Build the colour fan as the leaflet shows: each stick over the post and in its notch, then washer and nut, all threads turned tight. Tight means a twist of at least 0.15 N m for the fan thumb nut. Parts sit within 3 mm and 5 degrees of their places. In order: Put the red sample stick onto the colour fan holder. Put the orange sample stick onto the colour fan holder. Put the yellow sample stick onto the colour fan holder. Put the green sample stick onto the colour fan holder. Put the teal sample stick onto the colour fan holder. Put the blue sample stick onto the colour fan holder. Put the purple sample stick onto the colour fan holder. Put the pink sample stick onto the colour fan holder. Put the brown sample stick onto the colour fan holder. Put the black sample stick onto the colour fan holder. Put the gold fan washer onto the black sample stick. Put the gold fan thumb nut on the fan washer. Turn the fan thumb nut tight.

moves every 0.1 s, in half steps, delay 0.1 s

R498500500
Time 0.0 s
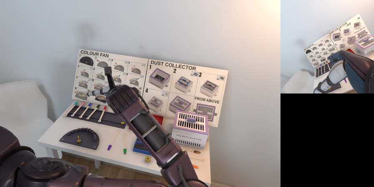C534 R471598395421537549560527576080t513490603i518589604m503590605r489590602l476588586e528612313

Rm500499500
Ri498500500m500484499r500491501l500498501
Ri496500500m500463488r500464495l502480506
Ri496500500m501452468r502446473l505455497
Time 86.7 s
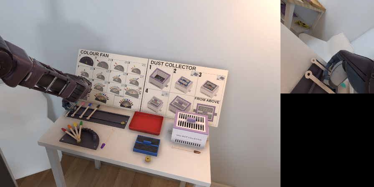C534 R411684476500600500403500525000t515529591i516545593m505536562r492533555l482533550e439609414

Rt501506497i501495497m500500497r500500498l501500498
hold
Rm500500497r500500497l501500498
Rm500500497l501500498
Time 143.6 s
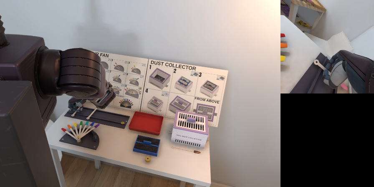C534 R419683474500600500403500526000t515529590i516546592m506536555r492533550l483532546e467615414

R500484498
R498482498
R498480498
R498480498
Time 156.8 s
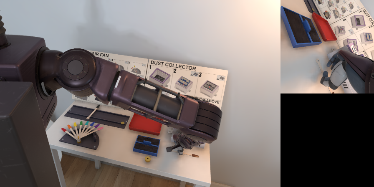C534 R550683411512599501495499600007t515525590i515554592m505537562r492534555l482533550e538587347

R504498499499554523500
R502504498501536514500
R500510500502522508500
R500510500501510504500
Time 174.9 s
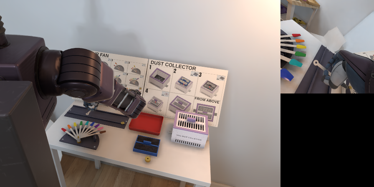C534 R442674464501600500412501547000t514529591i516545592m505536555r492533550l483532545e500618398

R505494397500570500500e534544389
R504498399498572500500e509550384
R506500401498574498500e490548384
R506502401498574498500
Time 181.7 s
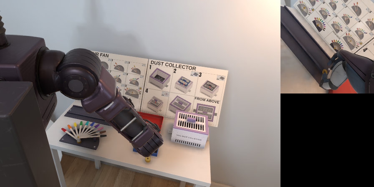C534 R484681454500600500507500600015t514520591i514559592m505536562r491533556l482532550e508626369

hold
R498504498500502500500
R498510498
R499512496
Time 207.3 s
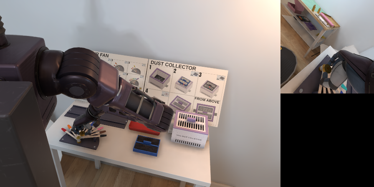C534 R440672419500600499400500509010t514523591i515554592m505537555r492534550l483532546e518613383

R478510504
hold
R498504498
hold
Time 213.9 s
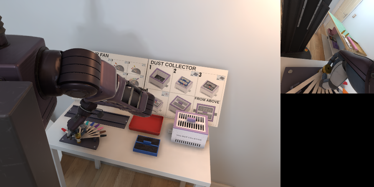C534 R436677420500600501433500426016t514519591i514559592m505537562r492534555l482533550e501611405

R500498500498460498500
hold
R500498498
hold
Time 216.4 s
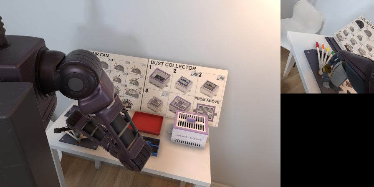C534 R437677420499600500497500600010t514523591i515553591m505537553r492534548l482535543e493635356

R498498500500590498500e326528407
R498498500500556498500i501493497r500501499
R498500500e442502475
Re482500493
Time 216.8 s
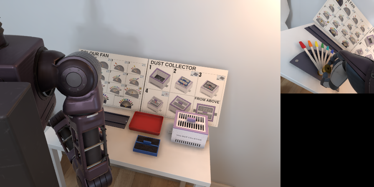C534 R437677420499600500537500593010t513523591i515554592m505538553r492535547l482535543e470638343

hold
Rr499501500
R496498503500500498500t501504498i500496498r500501500
R496498503500498498500t499500500i500499500r500499500e491500496
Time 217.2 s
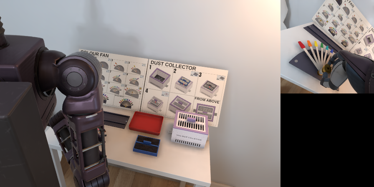C534 R437677420500600500537500593010t514523591i515554592m505538553r492536547l482535543e469638343

R496498503500488498500t500498500i500502500r500499500e492498491
R498498502500472498500t500495501i500504500
R498500502500446498500t500496499i500504499
R498502502500416498500
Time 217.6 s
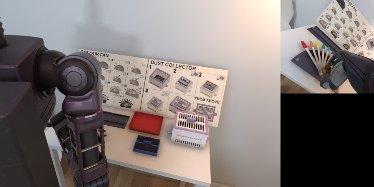C534 R437676420501600500520499598016t513519591i514558592m505538553r492535547l482535543e473638342

R498502502498396500500t500500499i499502500m500499503r500500502l500499502
R498500502498388500500m500500505r500499505l500498504
R498500502498386500500t501501500m500500505r500499504l500499503
R496500503498386500500m500500505
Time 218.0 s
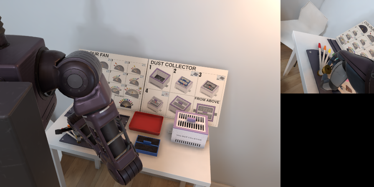C534 R437676420502600501450500587017t513519590i514559592m505537557r492534551l482533546e499632356

R498500500496388501500m500499504r500500502l500500501
R498500500496388501500l500500501
R500500500496388501500
R500500502496388501500m500500501r500500502l500500501e510446610
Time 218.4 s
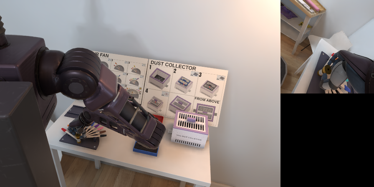C534 R436677420502600501404502529016t514519590i514559592m505536561r492534553l482533547e512620380

R498498502496386501500l500500501
R496498501496386501500r500500502
R495498497496386501500l501500502
R495498497496386501500e441482582
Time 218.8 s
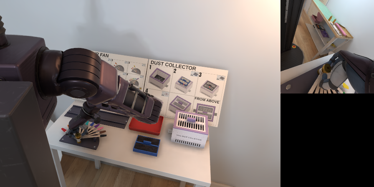C534 R436677421502600501410502456016t514519590i514559592m505536562r492534555l482533548e507614397

R495498497498392500500e439466588
R496498499498404500500e440456586
R500498498498430498500e452460565
R500498498498464498500
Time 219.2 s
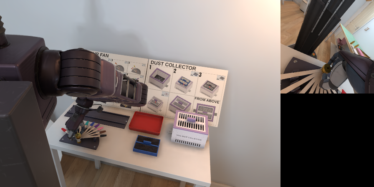C534 R436677420501600500453500412016t514519590i514559592m505536562r492534555l482533550e496608412

hold
R500500498500498500500
hold
hold
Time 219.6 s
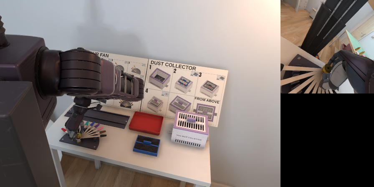C534 R436676420501600500458500409016t514519590i514559592m505536562r492534555l482533550e495607413

R498500498500502500500t501505500i501495500
R498500498500506500500e503492505
R498500498500512500500t500504500i500495500e507488507
R498498500500520500500t500501500i500499500
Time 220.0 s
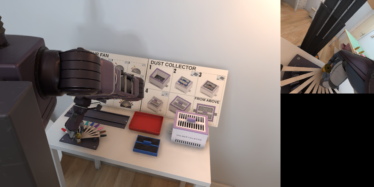C534 R436677420501600500455500411011t515523591i515556592m505536562r492534555l482533550e496605414

R498498500500540500500t499500499i500497498
R500500500502560500500t500504498i501494497m500500498r500500498l500500498
R500500500502588500500t501507497i502491496m500500497
R500500502502608500500r500500497
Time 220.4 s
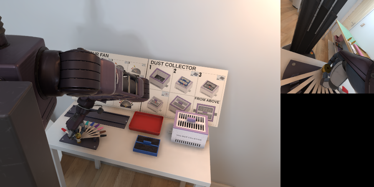C534 R436677420501600500425501434010t514523590i515555591m505536560r492534554l482533548e503606409

R502498502502620500500t501508497i501491497m500500497l500500498
R502498500502624502500m500500497r500500498e560514422
R500498498500622502500r500500498l501500498
R500500498500618502500m500500497r500500498l501501498
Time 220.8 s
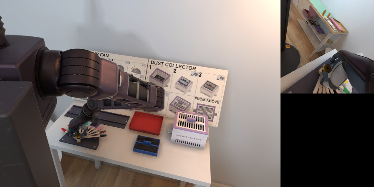C534 R436677421502600500400502508009t514523590i515554591m505536557r492533551l482533546e515608395

R498500498502620502500
R498498498504622499500m500500498r500500498l500500498
R498498500504624499500
R498498500504626499500m500501498r500501498l500500498
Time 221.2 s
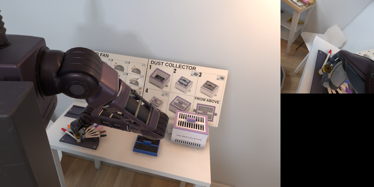C534 R437677420501600499437501577009t513523590i515554591m505536554r492533549l482534544e511623374

R498498500504626499500
R496498501504626499500e355576391
R496498501504612497500e321560384
R496498501502594498500t503508496r499501499l500501500e306536389
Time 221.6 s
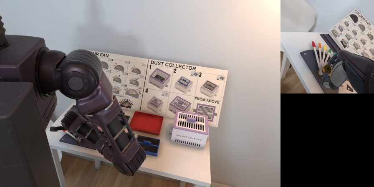C534 R437676420499600500512500599010t513523591i515553592m505537553r492534548l482534543e486637352

R498500500499562496500e354512426
R498500500499528496500
hold
hold
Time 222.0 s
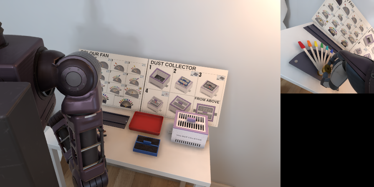C534 R437677420500600500538500592010t514523591i515554592m505537553r491535547l482535543e468638343

hold
R498500500500500500500
hold
hold
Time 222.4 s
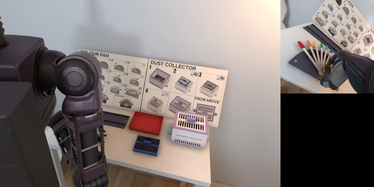C534 R437677420500600501538499592010t515523590i515554592m505537553r491535547l482535543e468638342

hold
R498500500
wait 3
R496500503500498500500t501506498i501494497r500501500
R495500503498494500500t500502499i500498499e489500496
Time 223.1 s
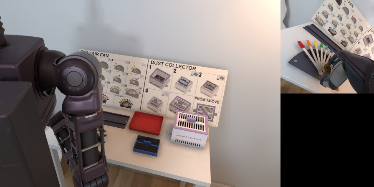C534 R437677420500600501538499593010t515523590i515554592m505537553r491535547l482535543e468638342

R495500505498480500500t500499500i500501500r500499500e498498492
R495500505500462500500t500496501i500503500r500499500
R497500505500432500500t500495500i500504500
R499500504500406500500
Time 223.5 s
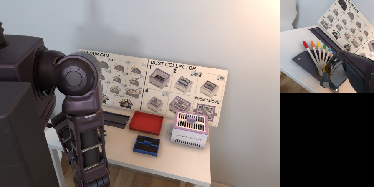C534 R437677420500600500514500599015t514520591i514557592m505537553r491535548l482535543e474638342

R498500502498390500500
R498500502498386500500t500500499i500502500m500499503r500500502l500500502
R498500502498386500500t500501500m500499504r500499503
R498500500498386500500m500499506l500499502
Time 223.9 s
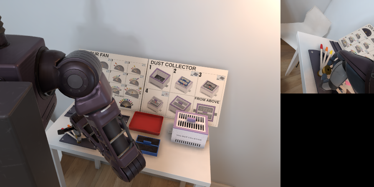C534 R436677421501600500444501583017t514518590i514560592m505537555r491534549l482535544e500631358

R498500500498386502500m500500505r500499505l501498504
R500500500498386502500m500500504r500501503
R500500502498388500500t499501500r500500503l500499503
R498498502498386500500
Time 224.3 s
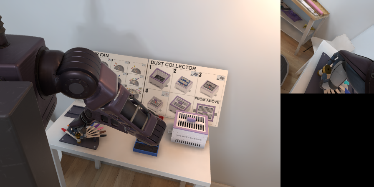C534 R436677420501600501402501520017t514519591i514560592m505536560r492534553l482533548e513618382

R496498501496386501500m500500501r500500502l500500501e474472591
R496498499496386501500m500500501l500500501
R495498497496386501500m500500501e443486579
R495498497498388500500m500500501l500500501e439472588
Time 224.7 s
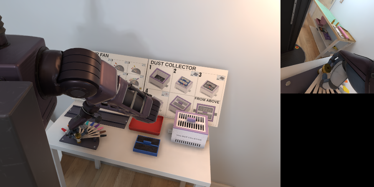C534 R436677420501600500410501456016t514519591i514560592m505536561r492534555l482533549e508615395

R495498497498398500500e439460590
R498498498498414500500e445456579
R500498500498448498500
R500498500500478498500
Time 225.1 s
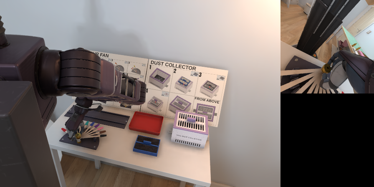C534 R436677420500600500454500411016t514519591i514560592m505536562r492534555l482533550e497608411

hold
hold
R498500498500500500500
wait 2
R498500498500502500500t501505500i500494500e501494506
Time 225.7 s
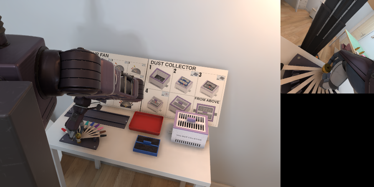C534 R436677420500600500458500409016t514519591i514560592m505536562r492534555l482533550e495607413

R500500498500504500500e504490507
R500498498500510500500e509488504
R500498500500520500500i500500499e514490499
R498500500500540500500t500500499i501496498
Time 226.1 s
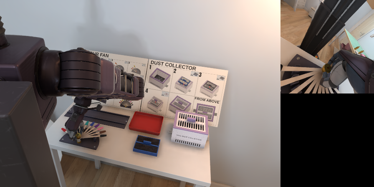C534 R436677420500600500454500411011t514523591i514556593m505536562r492534555l482533550e496605414

R498500500500562500500t500503497i501493496m500500498r500500498l501500498
R500500500502588500500t501506497i502489496m500500497
R502500500502608500500t501507497i501492497r500500497
R502498500502620500500t502508497i502492497m500500497l501500498
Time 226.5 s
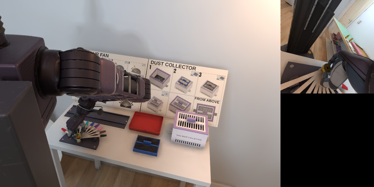C534 R436677421501600500425501434009t514523590i515554591m505536560r492534554l482533548e503605409

R502498498500622502500i501492497m500500497r500500498e560522416
R499498496500622502500r500500498l500500498e541550392
R499498496500622502500m500500497r500500498l500500498
R497498496502624500500
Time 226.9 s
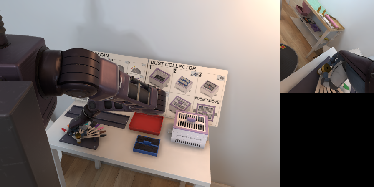C534 R437677421501600499402501518009t513523590i515553591m505536557r492534551l483533546e515613388

R497498496504624499500m500500498r500500498l500501498
R497498496504626499500
R495498497504626499500m500501498r500501498
R495498497502628500500
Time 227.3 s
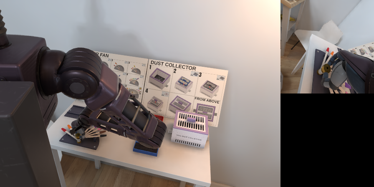C534 R437677421500600499446501584009t513523590i515553591m505536554r492534549l482534544e505628365

R494496499504624499500e342568388
R494498499502612498500e321550394
R494498501502592498500t504508496i501493497r500501499l500501499e323528412
R494498501500558498500
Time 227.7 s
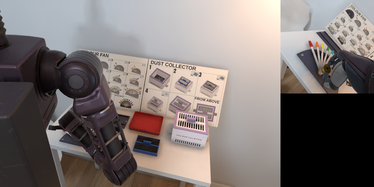C534 R438677420499600500521500598009t512523591i515553592m505537553r492535548l482534544e475638345

R495498503499526496500
R495500503
hold
hold
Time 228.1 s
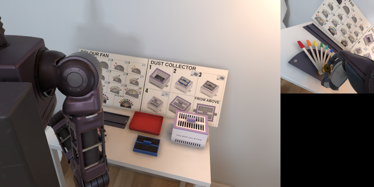C534 R438677420500600500539500592009t512523591i515553592m505537553r492536547l482535543e469638343

R491498506500498500500t502504498i500496498e489498494
R491498506502494502500t499500500i500499500e485498489
R491498506502480502500t500498500i500502500e500498488
R491500506500460500500t500495501i500504500
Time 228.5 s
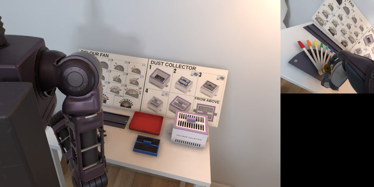C534 R437677420500600501536499593011t511523591i514555592m505537553r492536547l482535543e468638341

R495500505500430498500t501495499i500504499
R499500504500406498500
R500500502500390500500
R498500502498386500500t501501500i499501500m500499503r500499502l500499502
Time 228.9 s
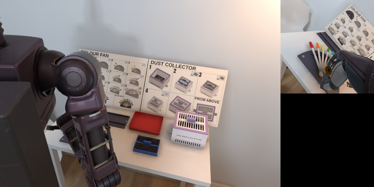C534 R436676421501600501487499599018t512517590i514559592m505537553r492536547l482535543e488636348

R498500502498386500500
R498502502498388500500r500499502
R498500500498386500500l500500501
R498500502498386500500t500501500r500500501
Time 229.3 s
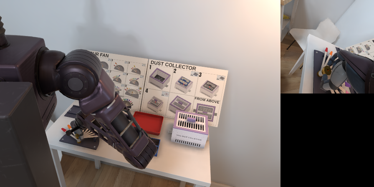C534 R436677421501600501423500563017t513518591i514560592m505536556r492534550l482534545e509625370

R498500502498386500500t500502500
R498500502498386500500
R498498500498386500500
R496498499498386500500t499500500
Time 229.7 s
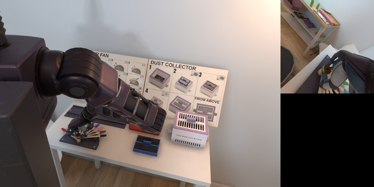C534 R436677421501600501400501502016t513519591i514560592m505536556r492535550l482534545e512616388

R496498499498384500500
R493498497498386500500t500499500m500500503r500500502l500500501e434476585
R495498497498398500500t501499500m500500504l500500502e436462587
R498498498498414498500m500500505r500500503l500500502e443456579
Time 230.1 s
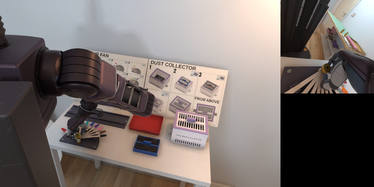C534 R435677420500600501432500426016t512519591i514560592m505536557r492534551l482534546e500610408

R500498500500448498500
R500498500500478498500m500500502r500499503l501499503
Rm500500501
hold
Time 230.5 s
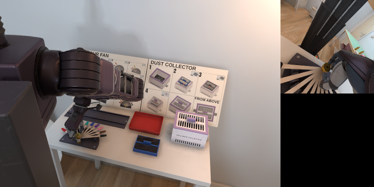C534 R436677421500600500458500409016t513519591i514560592m505536561r492534554l482533549e495607413

hold
R496500499500502500500t501505500i501495500e499492504
R498500498500504500500e503490505
R498500498500510500500i501495500m500500501e508492500
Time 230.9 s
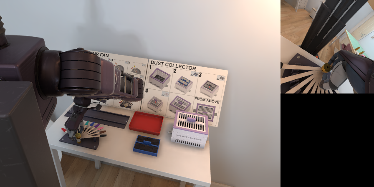C534 R435677421500600500457500409013t514521591i514557592m505536562r492533555l482533550e495606414

R500500498500520500500i500500499e515498495
R500498500500540500500t500498499i500499499
R500500500500562500500t500501498i500496498m500500499r500500499
R500500500502588500500t501504498i501493498m500500497r500500498l500500498
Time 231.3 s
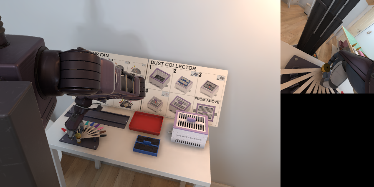C534 R435677421500600500441500419011t514522591i515556591m505536563r492533555l482533550e500606411

R500500500502608500500t501505498i501493498r500500497
R500498502500618502500t501506498m500500497
R500498500500618502500i501493498m500500497r500500498l501500498
R498498498500618502500t501506498r500500498e541542402
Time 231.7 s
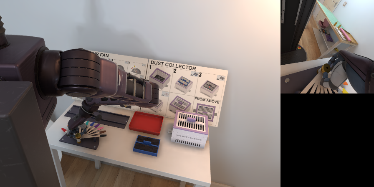C534 R436677421501600500403501477009t514523590i515554591m505536559r492533553l482533548e512607400

R495500497500620502500t501508497i501491497m500500497r500500498l501500498
R495500497502622502500i501492497r500500498l500500498
R495498497502624500500
R496498499504626499500m500500498r500500498l500500498
